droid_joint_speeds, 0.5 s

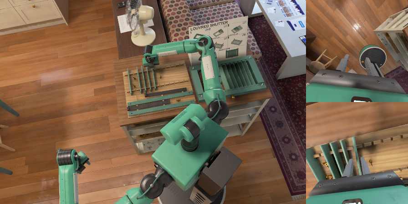R joints 104 46 -120 84 -82 70 75, 673 -365 84, 5 -5 -100, -65 -76 1, 24. L joints 99 82 -78 122 -77 107 42, 424 420 269, 0 0 -100, -1 -100 0, 52. Torso joints 610. Base. Camera -121 289 1504, 38 -28 -88, -73 -67 -10

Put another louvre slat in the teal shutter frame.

[-0.05, -0.01, -0.05, -0.01, -0.02, -0.11, 0.01, 0.78, 0.00, 0.00, 0.00, 0.00, 0.00, 0.00, 0.00, 0.53, 0.001, 0.000, 0.000, 0.000]
